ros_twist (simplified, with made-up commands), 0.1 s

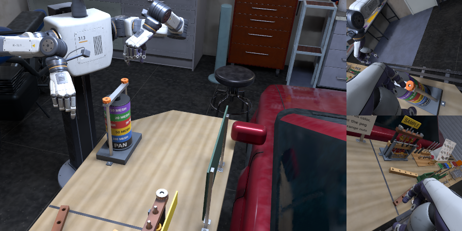R 590 -360 298, -1 0 -100, 95 -32 0, 27, tips 15 18 124, 15 76 125, 6 44 74, -10 40 66, -22 39 60. L 500 -11 360, 0 -2 -100, 21 98 -2, 27, tips 16 -18 124, 15 -76 125, 7 -44 74, -10 -40 66, -21 -40 59. Base. Camera 1562 -799 917, -61 59 -53, 68 73 3

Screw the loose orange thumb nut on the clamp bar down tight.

right_twist: {linear: {x: 0.000, y: 0.000, z: 0.000}, angular: {x: 0.00, y: 0.00, z: 0.00}}
right_gripper: {position: 0.027}
right_thumb: {thumb_x: 0.000, thumb_y: 0.000, thumb_z: 0.000}
right_index: {index_x: 0.000, index_y: 0.000, index_z: 0.000}
right_middle: {middle_x: 0.000, middle_y: 0.000, middle_z: 0.000}
right_ring: {ring_x: 0.000, ring_y: 0.000, ring_z: 0.000}
right_little: {little_x: 0.000, little_y: 0.000, little_z: 0.000}
left_twist: {linear: {x: 0.003, y: 0.040, z: 0.025}, angular: {x: 0.00, y: 0.00, z: 0.00}}
left_gripper: {position: 0.027}
left_thumb: {thumb_x: 0.000, thumb_y: 0.000, thumb_z: 0.000}
left_index: {index_x: 0.000, index_y: 0.000, index_z: 0.000}
left_middle: {middle_x: 0.000, middle_y: 0.000, middle_z: 0.000}
left_ring: {ring_x: 0.000, ring_y: 0.000, ring_z: 0.000}
left_little: {little_x: 0.000, little_y: 0.000, little_z: 0.000}
cmd_vel: {linear: {x: 0.000, y: 0.000}, angular: {z: 0.00}}
